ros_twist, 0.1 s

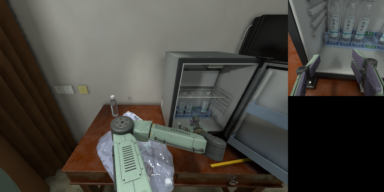R 771 54 138, 78 47 -40, 54 -84 7, 68. Base. Camera 235 45 592, 76 44 -48, 50 -87 0

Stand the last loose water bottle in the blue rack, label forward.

twist: {linear: {x: -0.221, y: 0.167, z: 0.051}, angular: {x: -0.57, y: 0.68, z: 0.24}}
gripper: {position: 0.068}
cmd_vel: {linear: {x: 0.000, y: 0.000}, angular: {z: 0.00}}
